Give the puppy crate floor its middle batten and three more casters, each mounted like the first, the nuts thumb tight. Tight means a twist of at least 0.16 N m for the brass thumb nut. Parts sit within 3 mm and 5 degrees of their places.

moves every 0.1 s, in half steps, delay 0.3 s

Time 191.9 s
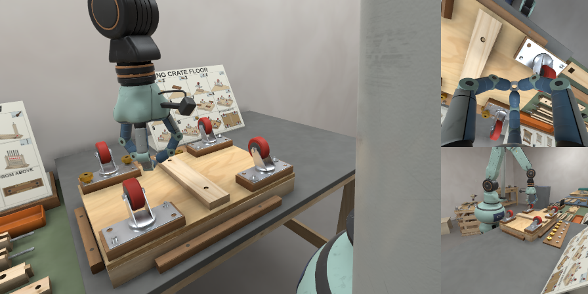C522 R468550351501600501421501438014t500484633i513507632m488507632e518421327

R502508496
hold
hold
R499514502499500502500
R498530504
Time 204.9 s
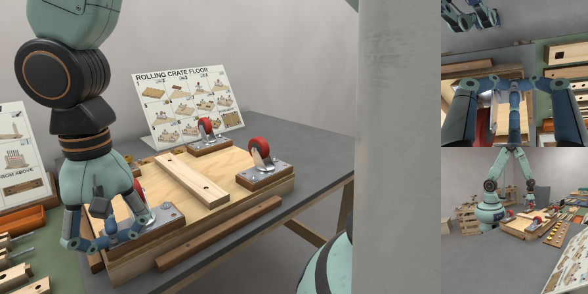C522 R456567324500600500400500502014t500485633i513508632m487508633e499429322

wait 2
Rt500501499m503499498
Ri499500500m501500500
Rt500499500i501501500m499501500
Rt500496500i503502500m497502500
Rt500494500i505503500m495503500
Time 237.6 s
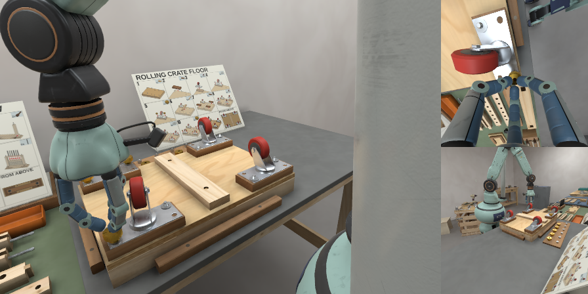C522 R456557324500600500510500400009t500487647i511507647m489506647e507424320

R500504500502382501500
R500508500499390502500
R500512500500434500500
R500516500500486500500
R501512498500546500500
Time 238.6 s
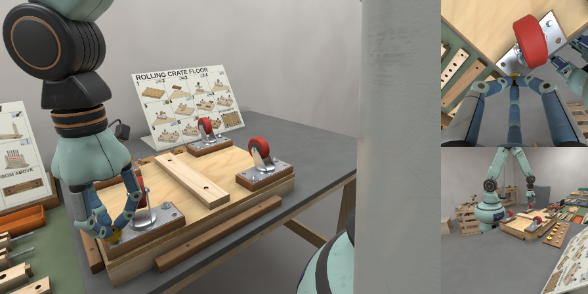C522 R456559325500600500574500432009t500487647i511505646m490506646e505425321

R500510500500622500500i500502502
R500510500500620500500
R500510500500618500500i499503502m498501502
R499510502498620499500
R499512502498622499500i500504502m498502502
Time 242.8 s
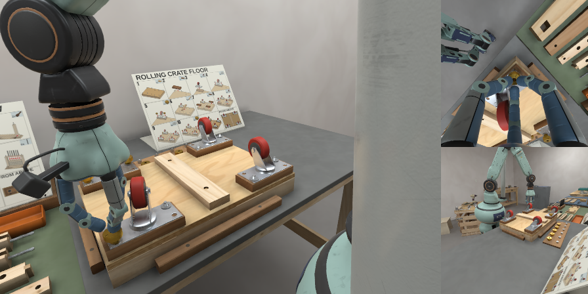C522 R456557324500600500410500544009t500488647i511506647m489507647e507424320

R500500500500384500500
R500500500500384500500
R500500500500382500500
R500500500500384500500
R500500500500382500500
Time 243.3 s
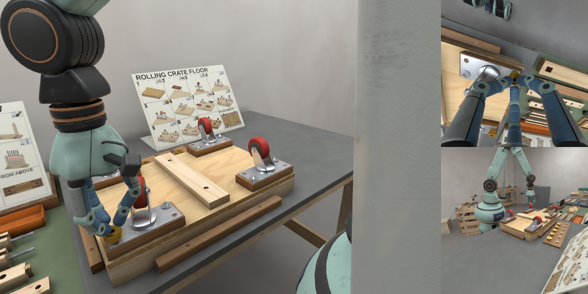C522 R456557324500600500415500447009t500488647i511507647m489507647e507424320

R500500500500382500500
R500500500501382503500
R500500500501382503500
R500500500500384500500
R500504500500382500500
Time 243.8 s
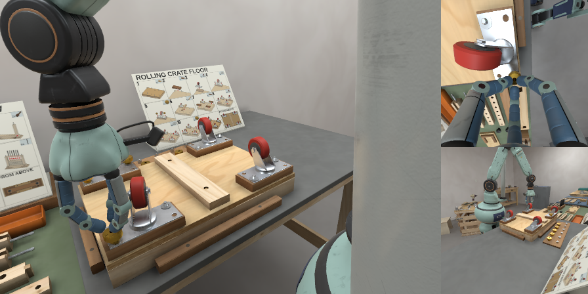C522 R456557324500600500521500402009t500488647i511507647m489507647e507424320

R500508500502390501500
R500514500502432501500
R500516500500484500500
R500510500498544499500
R500510500498590499500
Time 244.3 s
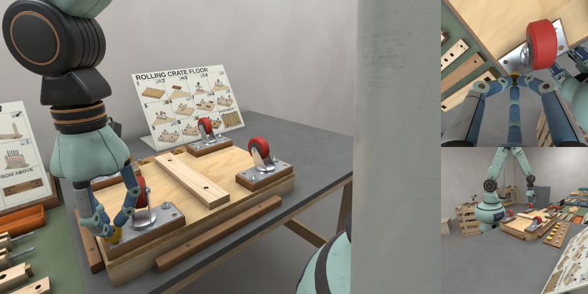C522 R456558324500600500595500469009t500488647i511506647m489507647e505425321

R500510500500610500500
R500510500500616500500m499500501
R500510500500614500500t500500499
R500510500500614500500i500502501
R498510499498614499500
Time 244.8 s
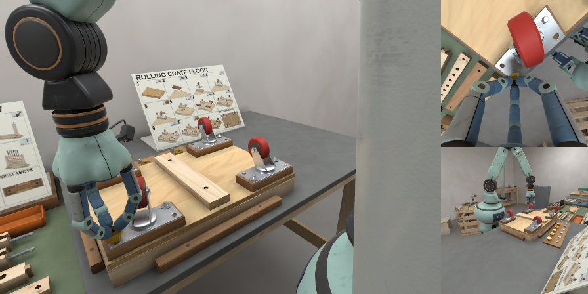C522 R456559324499600500560500420009t500487647i511505646m490506646e505425321

R498510499498614499500i500502502
R500510500501614498500i500503502
R500510500501614498500t500502499i497501500m502499500
R500510500498616499500t500506498i494498497m506497497
R500510500498614499500t500508496i491497495m509495495
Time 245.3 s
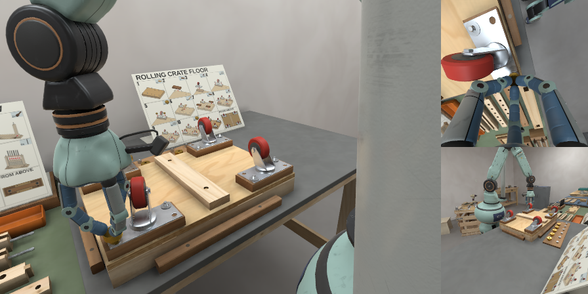C522 R456559324499600499469499405009t500487646i511505646m490506646e505425321

R500510500498614499500i493497496
R498508499500612500500t500505498m504497498
R497506496500616500500t500499501i505504503m495504503
R496506495500614500500t500498502m495504503
R496506495499614502500t500498502
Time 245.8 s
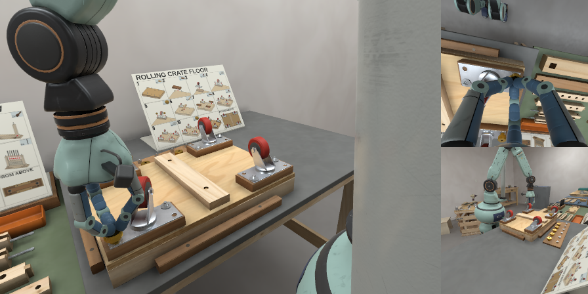C522 R457560325500600500400500491000t500489645i506502643m494503644e505426321

R495506497499616502500m495503503
R496508498500614500500i503504503
R496508498500614500500i503504503m495501503
R498510499500616500500t500499501i503504503
R500510500499606502500i503505503m494499503
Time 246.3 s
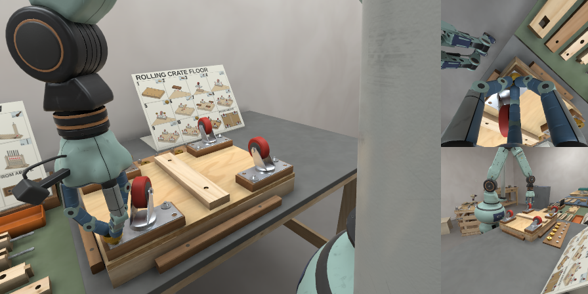C522 R456559325500600500444500583006t500487647i510504645m492506645e505425321

R501510498497568501500i503505503
R501510498498526499500i503506503
Ri503507503m493497503
Rm492497503
R503510499t500495499i509511502m487499502
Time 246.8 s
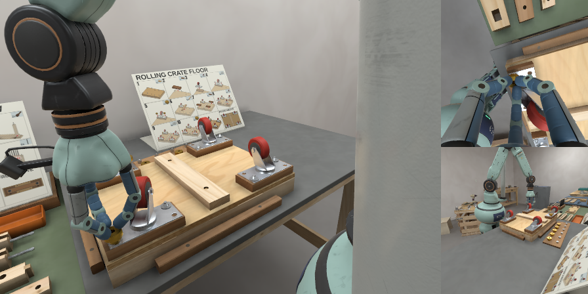C522 R456559325499600500521500598008t500487647i510504646m492510646e505425321

R505502498t500484499i518516501m477504502
R505492498t500483499i520518501m475504502
R503484499501502498500t500491500i514510500m480505501
R501482498t500499500i501499499m499502499
R500490500t500503500i496494500m507501499
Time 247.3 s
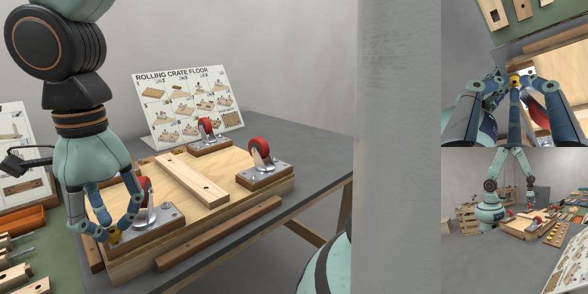C522 R456558324500600500523500597038t500474647i523516647m475511648e506425321

Ri495494500m509500499
R500500500
hold
hold
hold
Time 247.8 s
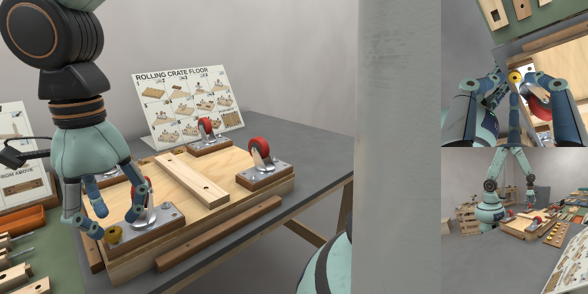C522 R457556324500600500523500597038t500474647i523514647m476513647e508424320

hold
R500512500
R497524501
R497528501
R497524501499500502500
R500514500
hold
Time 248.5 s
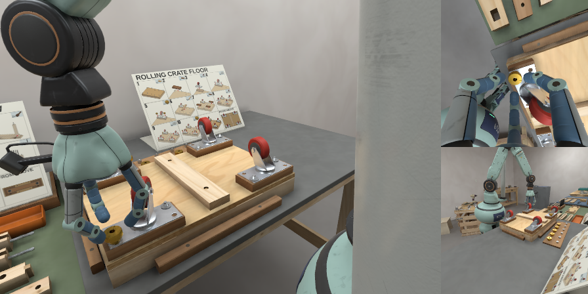C522 R456559324501600500523500597037t500474647i523513647m477513647e504426321

hold
hold
Rt500505500i495497500m505498500
hold
Rt500505500i495497500m505498500
Rt500505500i495497500m505497500
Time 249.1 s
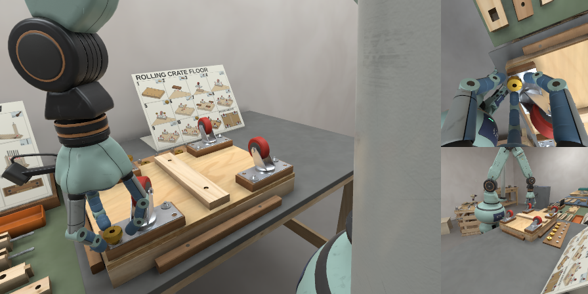C522 R456562324500600500523500597037t500474647i523513647m477513647e503427321

Rt500505500i495497500m504497500
Rt500501499i498499499m501499499
Rt500509495i487492493m513492493
Rt500518490i476486484m524486484
Rt500525486i469482477m531482478
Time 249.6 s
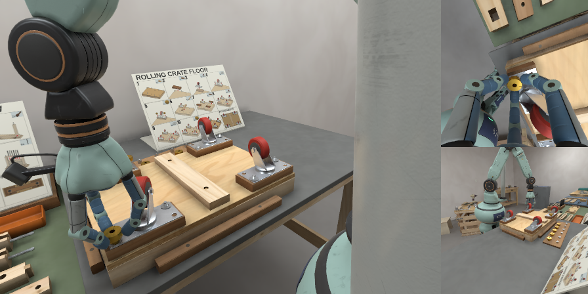C522 R456562324500600500523500597024t500480647i517510648m482511648e503426321

hold
R500500500500506500500i470484478m529483479
R500500500500514500500t500523487
R500498500500518500500m528482479
R498498499500520500500
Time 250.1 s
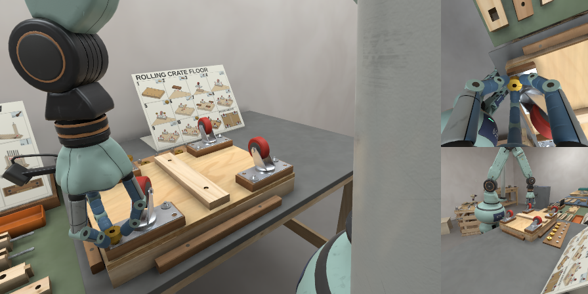C522 R456562324500600500524500597021t500482646i516509646m484510646e503427321

R498500499500520500500
R500498500500518500500i468486478m526479479
R500498500500516500500
R500500500500516500500i467488478m525478479
R500498500500514500500
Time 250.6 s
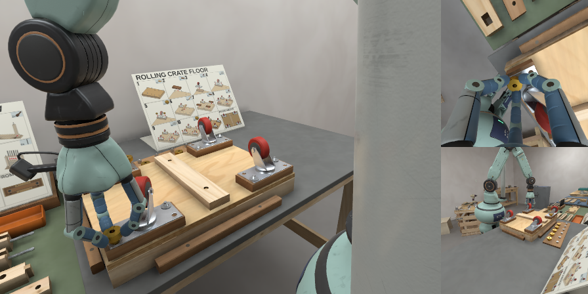C522 R456562324500600500540500592021t500482646i517507646m486512646e503427321

R500498500500514500500i467490478m525476479
R500498500500514500500
R501498498500514500500i467492479m524474479
R501498498500512500500
R500498500500512500500i466493478m523473478
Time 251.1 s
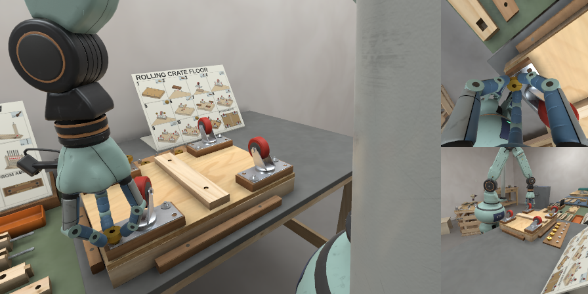C522 R456562325500600500553500585020t500482645i517505646m486513646e503427321

R501498498500512500500
R501498498500512500500
R501498498500510500500i465494478m522472478
R501498498500510500500
R501498498500510500500t501523487i465495478m522471478
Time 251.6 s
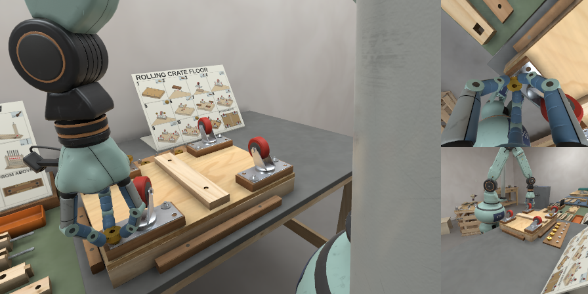C522 R456562325500600500561500579020t500482645i517505646m486513646e503427321

R501498498500510500500
R501498498500510500500t501523487i465496479m522470478
R501498498500510500500
R501498498500508500500
Rt501522488i465495478m527478478
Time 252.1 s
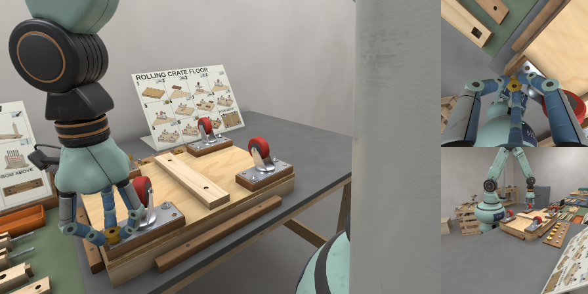C522 R456562325500600500568500574021t500482645i517506646m485512646e503427321

Rt501522487i468490478
Ri472484480m528482479
Ri473483480m529483479
Ri474482480
Ri474482480m530484479
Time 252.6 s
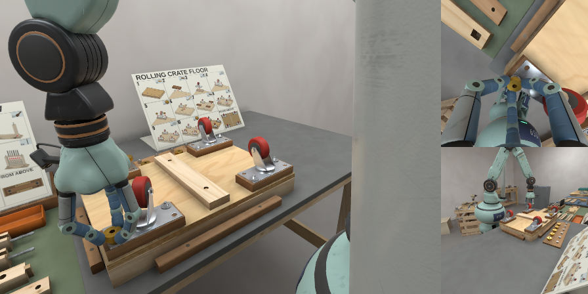C522 R456562325500600500570500572021t500482645i511514645m481505646e503427321

Rt500512494i485490491m516491491
Rt500501500i499500500m500499500
Rt500498500i501502500m498501500
Rt500496500i503502500m496501500
Rt500489500i510505500m492506500
Rt500488500i513503500m492508500
Rt500492500i511501500m495507500
Rt500497500i506498500m499505500
R500490500
R500470500500498500500t500500501
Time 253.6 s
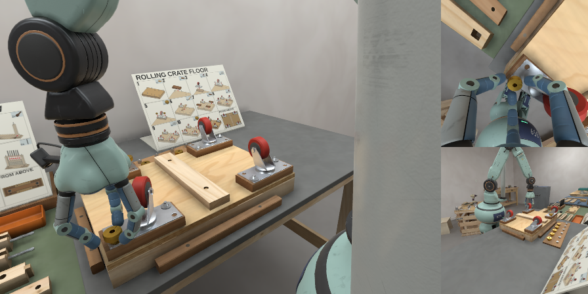C522 R456562324500600500570500571043t500470646i523518646m473512646e503426321

R505454507500486500500
R514448521500464500500
R521450532501446498500
R525460534501438498500
R523474533500440500500
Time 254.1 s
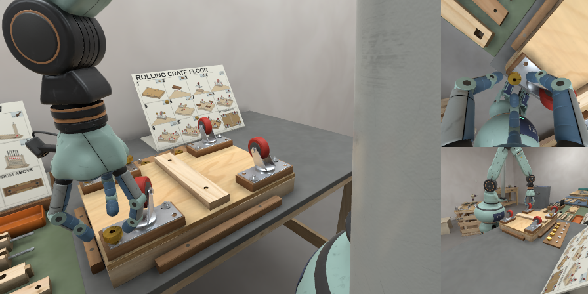C522 R457555326500600500564501577046t500469647i527516646m473515646e511422321

R522488530500442500500
R517506523501456498500
R508524514501476498500
R503526506501468498500
R501512503500438500500
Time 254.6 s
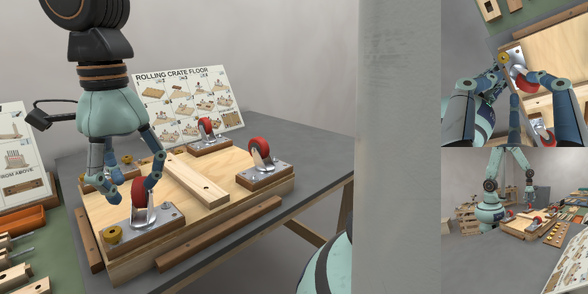C522 R463547334500600500514500599046t500469647i527516646m473515646e519419322

R500502500500414500500
R501500498500408500500
R500500500500406500500
R500500500500404500500
R500500500500406500500
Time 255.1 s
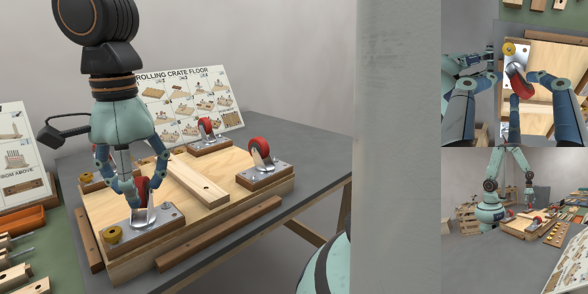C522 R464551335500600500460500592046t500469647i527516646m473515646e516420323

R500500500500406500500
R500500500500408500500m501501501
R500500500500406500500
R500500500500406500500
R500500500500406500500
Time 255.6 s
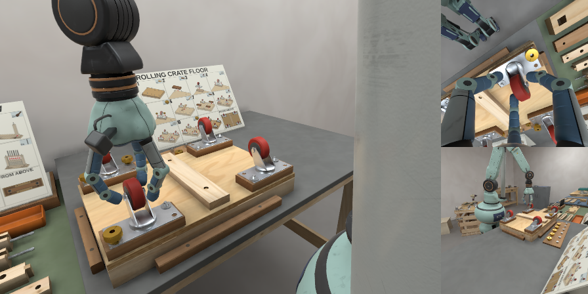C522 R464551336500600500403500525046t500469647i527516646m473515646e516420323

R500500500501404498500
R500502500501406498500
R500502500498428499500m502500499
R501500498498466499500
R501500498500492500500
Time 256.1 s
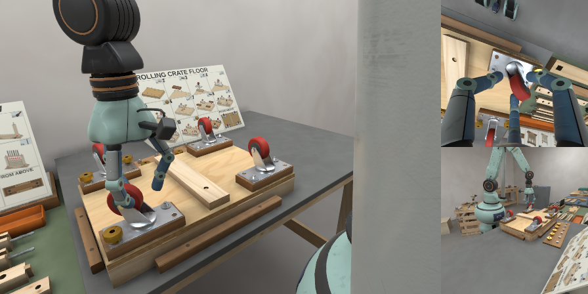C522 R464551336500600501420500440047t500469647i527516646m473516647e516420323

hold
hold
hold
R499482502t500503499i498498500m504498499
R497464505t500507498i493496498m508495497
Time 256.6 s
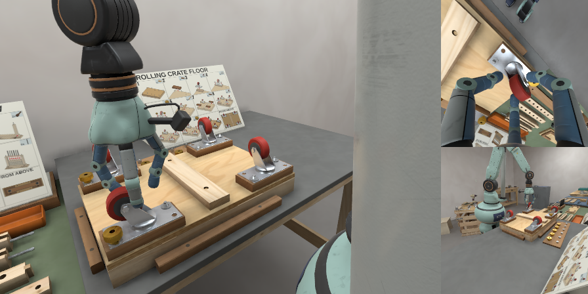C522 R464551335500600500437500422047t500469647i527516646m473516647e516420323

R487456527500508500500t500507498i492495498m508495497
R473456554500516500500t500507498i492495497m508495497
R459460580500520500500t500497502i503502502m496502502
R452464597500524500500t500495502
R449472602500528500500
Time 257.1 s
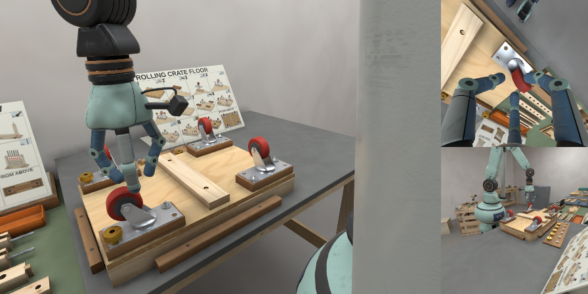C522 R462543340500600500434500425032t500475645i521512645m480512644e520419323

R447478606503530499500
R446488607503528499500i501500500
R446498607502528501500
R446510607502528501500
R449520607502528501500
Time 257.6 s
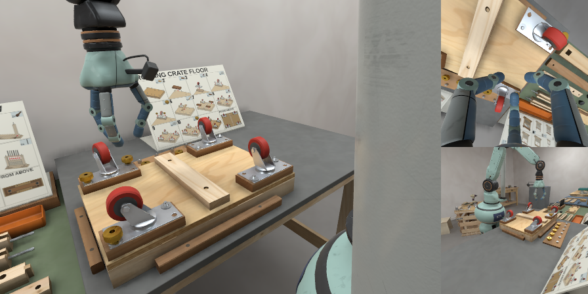C522 R449535367501600500417500444041t500471647i525515647m475514646e510426333

R450538600502528501500
R454556593502526501500
R459578580504522502500
R467592564504518502500
R477602547502512501500
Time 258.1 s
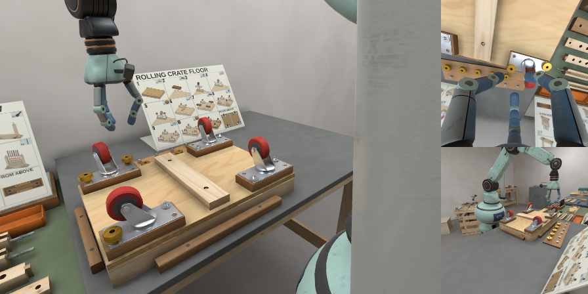C522 R435540396501600499405501468041t500471647i525514647m475514647e495445350

R485600528502506501500
R491582513504504502500
R496556503
R500528500
hold
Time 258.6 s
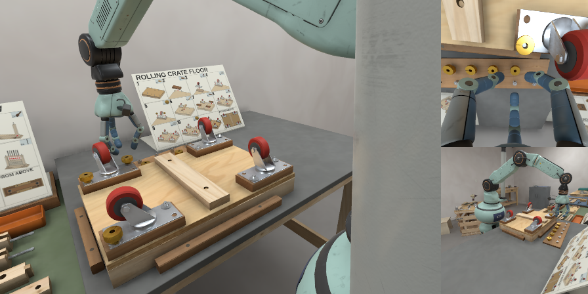C522 R428565409501600500402501480041t500471647i525514647m475514647e487465360

hold
hold
R497520496497500501500
R496538495
R496542498
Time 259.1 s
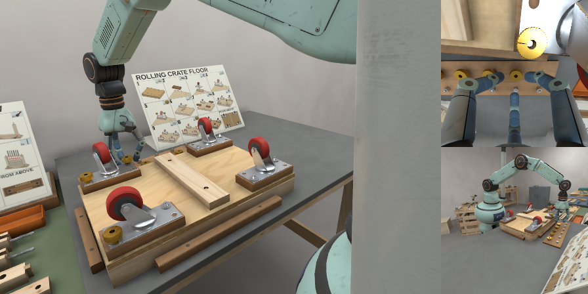C522 R428570410500600501402500480041t500471647i525514647m475514647e486467360

R498532499
R500518500
hold
R500500500
hold
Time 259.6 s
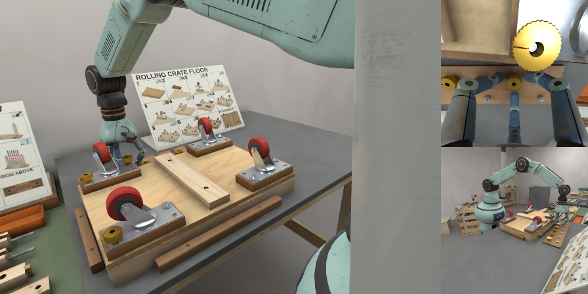C522 R427578409500600500402500480041t500471647i525514647m475514647e484472362

Rt500505500i495497500m504498500
hold
Rt500505500m504498500
Rt500505500i495497500m504497500
Rt500505500i495497500m504497500
Rt500505500m504497500
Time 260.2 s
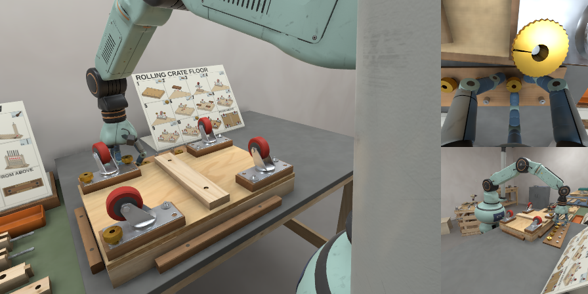C522 R427579409500600500402500480033t500475647i521512647m478513647e484472362

Ri495497500m505498500
Rt500503498i497498498m503498498
Rt500506497i492496496m507496496
Rt500509496i489494494m511494494
Rt500509496i489494494
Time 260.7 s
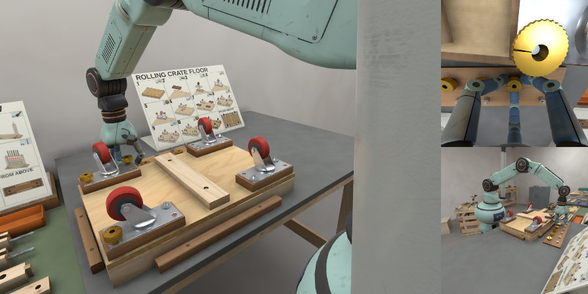C522 R427579409500600500402500480025t500480647i517510648m482511647e484472362

R500500500m511494495
R500498500m511493495
R500484500
R500464500
R502442496
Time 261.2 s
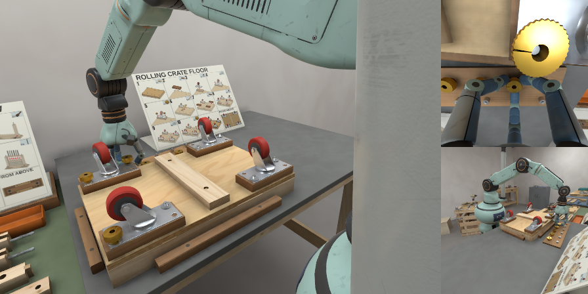C522 R427579409500600500402500480023t500481646i516509646m482511646e484472362

R507424492500504500500
R515408481500510500500
R524398465498516499500
R535404448498524499500
R547418434498532499500
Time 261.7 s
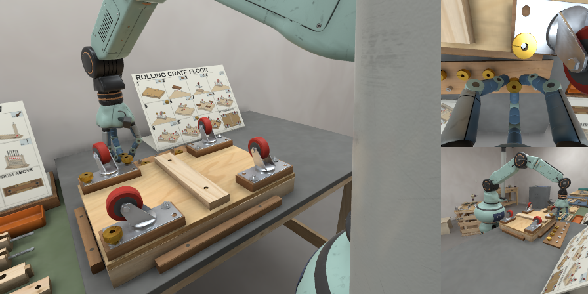C522 R428565408500600500402500483023t500481646i516509646m482510646e487464359

R555436423499538497500
R561452413499542497500
R567470406498546499500
R569486403498546499500
R570502404499546497500
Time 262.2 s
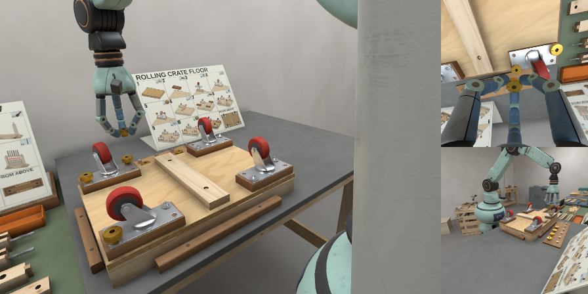C522 R440543391500600500401500511023t500481646i516509646m482510646e499440347

R568514405499546497500
R567526406498546499500
R564536412498544499500
R557548420498540499500
R549556431498534499500
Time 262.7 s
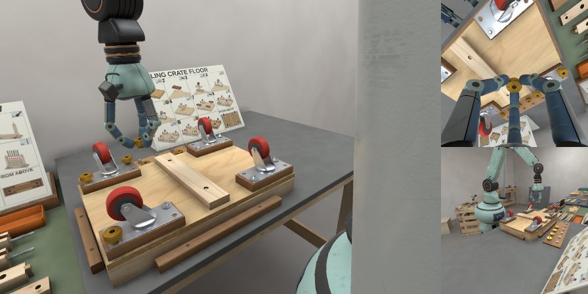C522 R461543362500600501417499556023t500481646i516509646m482510646e517422330

R530552457498522499500
R516542479498510499500
R507524492
hold
hold
